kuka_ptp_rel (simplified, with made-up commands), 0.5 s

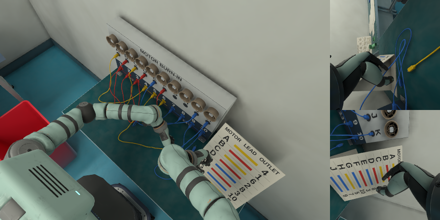R joints 137 59 -118 126 -138 102 -132, 464 -218 302, -2 -57 -82, 100 -3 0, 12, tips 13 22 104, 13 57 105, 6 36 62. L joints 61 29 -50 84 108 -68 -74, 515 -43 106, 44 -37 -82, 63 78 -1, 12, tips 13 -22 104, 13 -57 105, 5 -37 62. Torso joints 228. Base. Camera 226 -191 1075, 36 27 -89, 66 -75 4

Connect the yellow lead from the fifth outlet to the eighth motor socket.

R: PTP_REL {A1 0.07, A2 -0.02, A3 0.02, A4 0.08, A5 0.02, A6 0.08, A7 0.04}
R: GRIP(12.5)
L: PTP_REL {A1 0.07, A2 -9.04, A3 0.54, A4 -20.77, A5 11.61, A6 -12.14, A7 -24.06}
L: GRIP(11.5)
